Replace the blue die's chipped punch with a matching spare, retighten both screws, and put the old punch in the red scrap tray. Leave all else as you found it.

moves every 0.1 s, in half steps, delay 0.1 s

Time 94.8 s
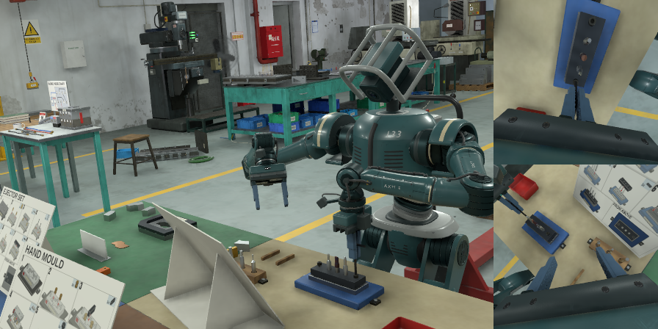C514 R506625638503579439400500495074e495618738 L557647584500600500556500583005e626602555

L498500499500390500500
L500500500500390500500
L500500500499390502500e503502499
L500500500499390502500
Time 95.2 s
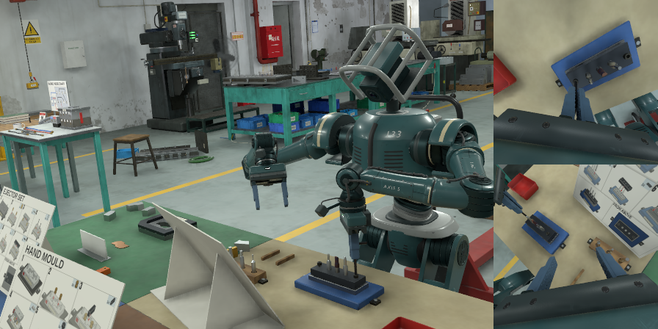C514 R506625638503579439400500495074e495618738 L557647584501600500477500597005e625603555

L500500500502390501500
L500500500502390501500
L500500500500388500500
L500500500500390500500e503500499
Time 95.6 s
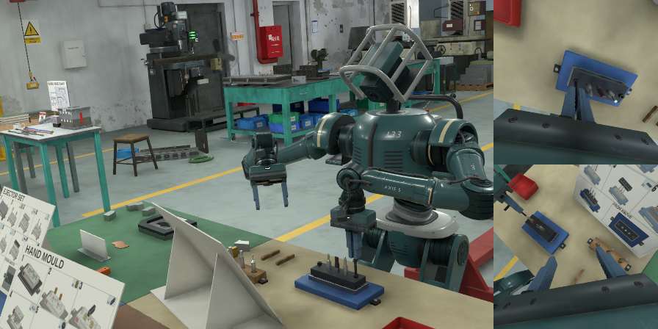C514 R506625638503579439400500495074e495619737 L557647583500600500413500550005e626605556

L500500500500390500500
L502500501499390502500
L502500501499388502500
L500500500500388500500
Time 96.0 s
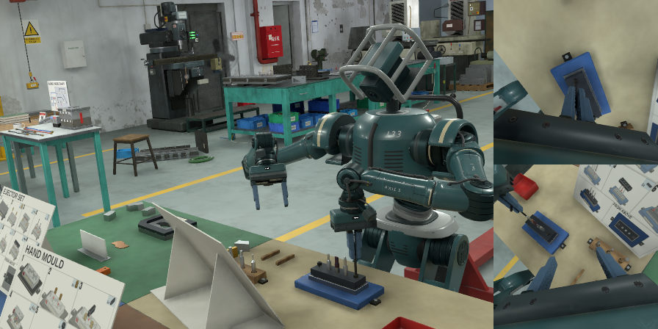C514 R506625638503579439400500495074e495618738 L557646583500600500404500470005e626606556

L500498500502398501500
L499494502500444500500
L499488502500498500500
L499488502500552500500e499484497
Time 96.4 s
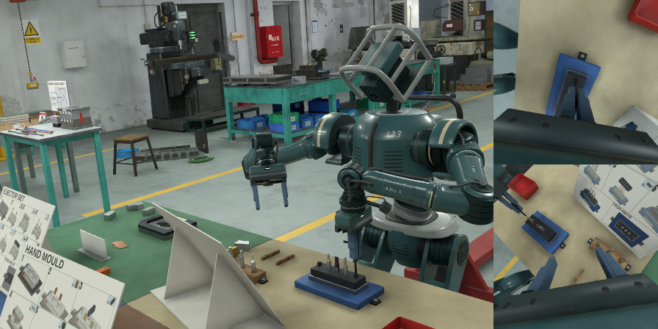C514 R506625638503579439400500495074e495618738 L558646583500600500434500425005e625607556

L500496500502588501500
L501500498500604500500
L500500500500608500500
L499500502500608500500
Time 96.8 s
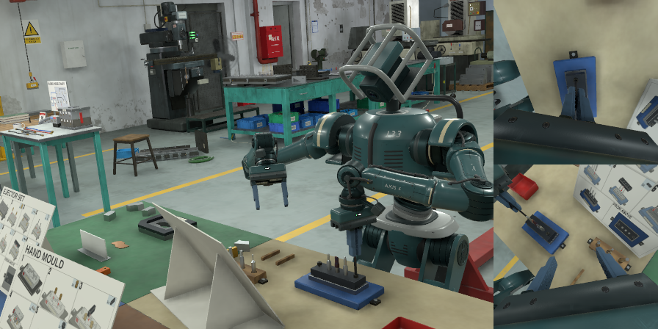C514 R506625638503579439400500495074e496618738 L558645583500600500405500469005e626605556

L500500500500608500500
L500500500500608500500e501490498
L502500501500608500500
L502500501500610500500
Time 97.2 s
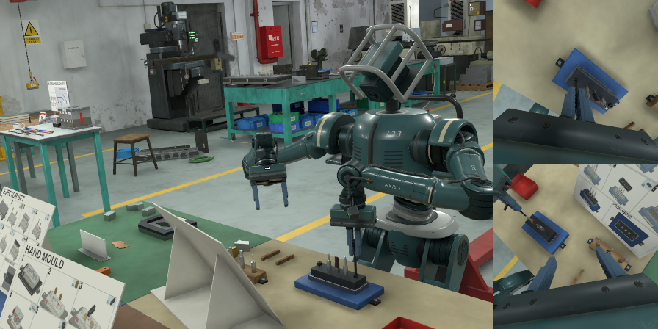C514 R506625638503579439400500495074e496618738 L557645584500600500412500548005e626604556

L500500500500610500500
L500500500500608500500
L500500500500608500500
L500500500500610500500e498488499
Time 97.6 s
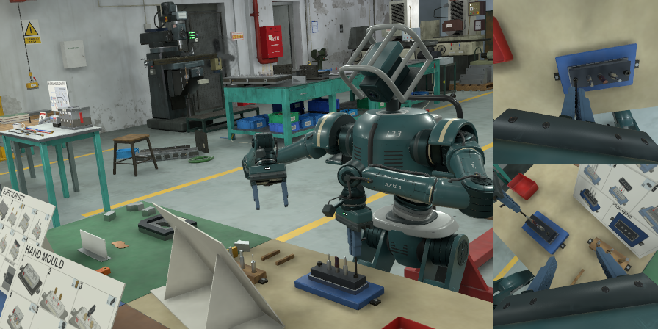C514 R506625639503579439400500495074e496618738 L558645584500600500484500599005e626603555

L500498500500610500500
L500498500500608500500
L500500500500608500500
L500500500500610500500
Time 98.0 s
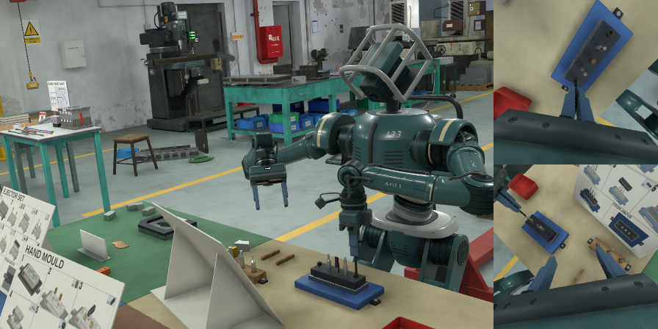C514 R506625639503579439400500495074e495618738 L558645584500600500552500586005e626602555

L500500500500610500500
L500500500500608500500
L500500500500608500500e504490498
L500500500500610500500
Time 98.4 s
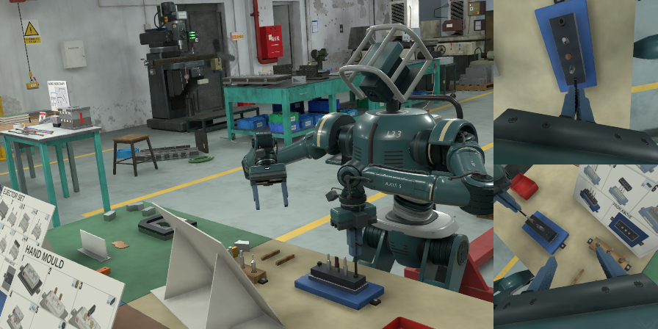C514 R506625639503579439400500495074e495618738 L558645584500600500599500511005e626601555

L500500500500610500500
L500500500500608500500
L500500500500608500500
L500500500500608500500
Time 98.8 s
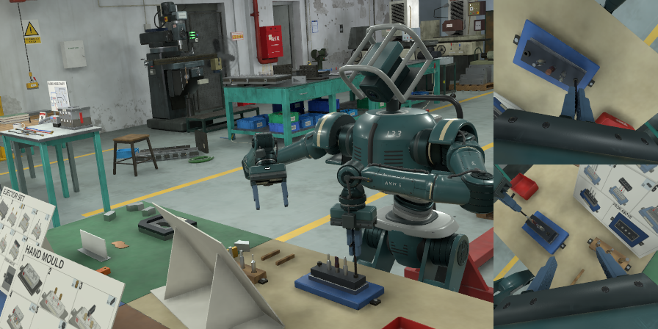C514 R506625638503579439400500495074e496618738 L558645584500600500577500436005e626600555

L500500500500602500500
L500500500500564500500
L500504500500524500500e504492498
L500508500
